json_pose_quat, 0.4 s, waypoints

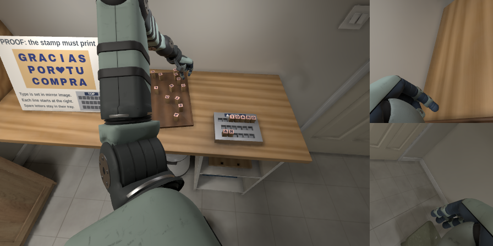R 398 -339 203, 0 0 -100, 94 -35 0, 81, tips 13 -10 103, 18 89 104, 3 90 105, -11 90 102. L 426 587 86, 1 -1 -100, -98 -18 -1, 12, tips 12 -22 105, 13 -57 105, 5 -36 62, -9 -34 55. Base. Head 58 54. Camera 92 62 580, 31 49 -81, 85 -53 0
{"right": {"position": [0.398, -0.339, 0.203], "rotation": [0.001, 0.821, 0.571, 0.001], "gripper": 0.081, "thumb": [0.013, -0.010, 0.103], "index": [0.018, 0.089, 0.104], "middle": [0.003, 0.090, 0.105], "ring": [-0.011, 0.090, 0.102]}, "left": {"position": [0.426, 0.587, 0.086], "rotation": [0.000, -0.768, 0.641, -0.004], "gripper": 0.012, "thumb": [0.012, -0.022, 0.105], "index": [0.013, -0.057, 0.105], "middle": [0.005, -0.036, 0.062], "ring": [-0.009, -0.034, 0.055]}, "base": [0.000, 0.000, 0.000], "head": [1.013, 0.949]}

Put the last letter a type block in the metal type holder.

{"right": {"position": [0.398, -0.338, 0.203]}, "left": {"position": [0.412, 0.671, 0.068], "rotation": [-0.001, -0.686, 0.728, -0.001], "thumb": [0.013, -0.022, 0.105], "index": [0.013, -0.056, 0.105], "middle": [0.005, -0.037, 0.062]}, "head": [1.011, 0.949]}
